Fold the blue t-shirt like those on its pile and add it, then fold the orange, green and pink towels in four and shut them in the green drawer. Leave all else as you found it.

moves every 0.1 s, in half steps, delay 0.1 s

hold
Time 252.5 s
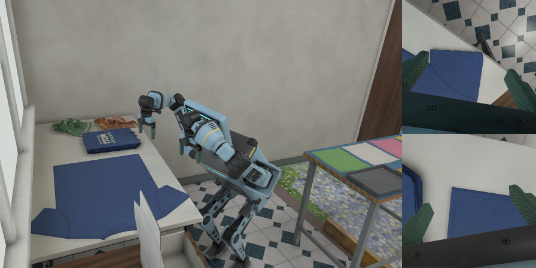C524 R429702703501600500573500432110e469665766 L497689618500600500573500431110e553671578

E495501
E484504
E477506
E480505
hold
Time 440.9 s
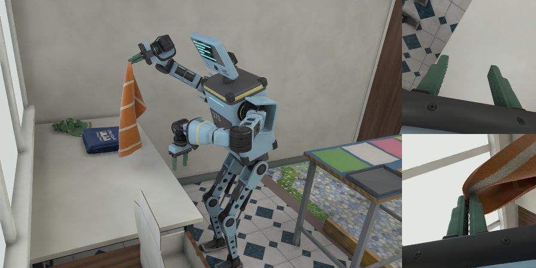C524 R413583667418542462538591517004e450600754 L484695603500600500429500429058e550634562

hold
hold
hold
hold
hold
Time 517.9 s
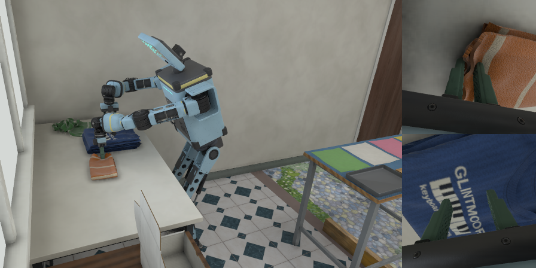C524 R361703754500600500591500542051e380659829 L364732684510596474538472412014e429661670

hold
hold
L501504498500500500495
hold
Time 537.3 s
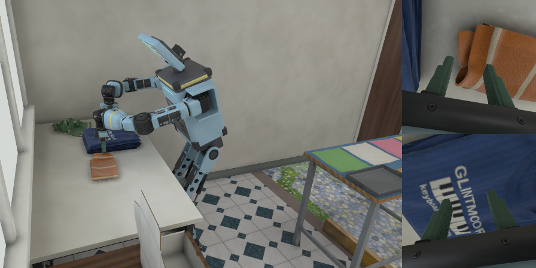C524 R361703754500600500591500542051e380659829 L366717686500600498537498407045e433659650

L526462477503508499500
L530466470501508498500
L531470468500506500500
L532470466500504500500
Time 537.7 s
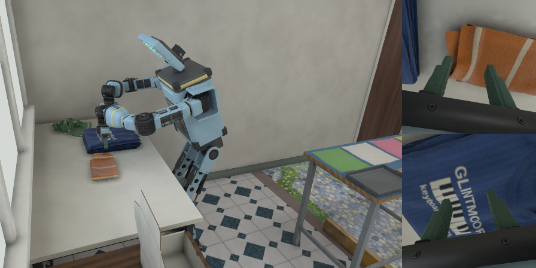C524 R361703754500600500591500542051e380659829 L372709681500600500532500405047e437655641

L533472467500504500503
L533472467501504498500
L533472467501504498500
L532472466500504500500
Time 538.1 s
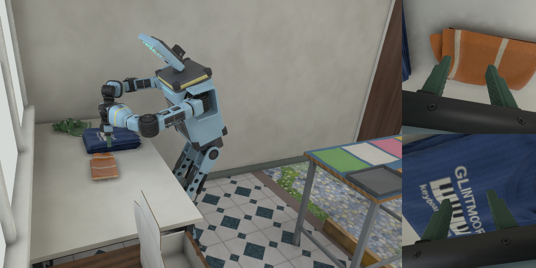C524 R361703754500600500591500542051e380659829 L379703674500600500529500404050e443653631

L528476469498504499500e524482467
L522482477498504499500
L513488486
hold
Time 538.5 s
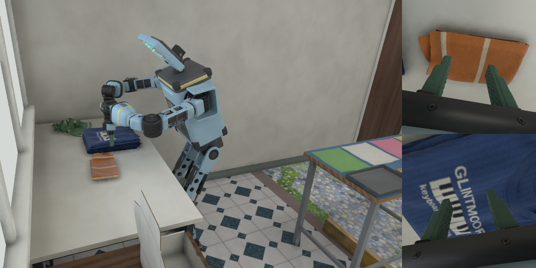C524 R361703754500600500591500542051e380659829 L384698668500600499526499404050e448650624

hold
L500502500
hold
hold
R493500501500506500500 L505500498500502500500
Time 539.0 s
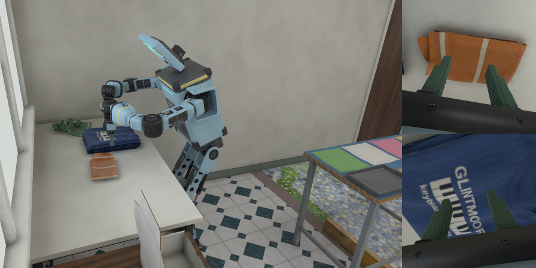C524 R361703754500600500591500542051e380659829 L385698668500600499526499404050e449650624

R485500504500514500500 L512498494500504500500
R475502506500524500500 L517496492500508500500
R470502508500530500500 L522496491500510500500
R467502509500534500500 L523498489501510498500
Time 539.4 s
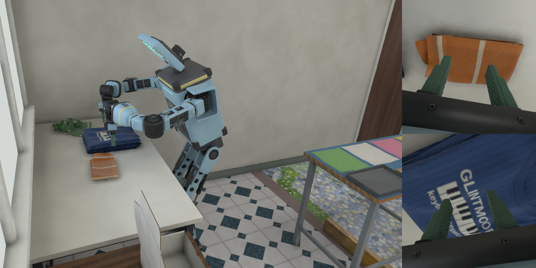C524 R357703755500600500595500530051e380659829 L387697666500600499522499402050e450650622

R467502509500534500500 L523498489501510498500
R465502508500534500500 L523496489500510500500
R465502508500532500500 L523496489500510500500
R465500508500532500500 L525496490500510500500
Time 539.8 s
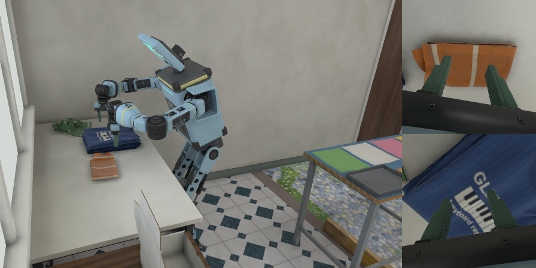C524 R350704757500600500600500505051e380659828 L393697664500600500515500401050e454650619

R467500509500534500500 L525496490500510500500
R467502509500534500500 L523496489500510500500
R466502506499532502500 L523498489500510500500
R466502506499532502500 L523498489500510500500
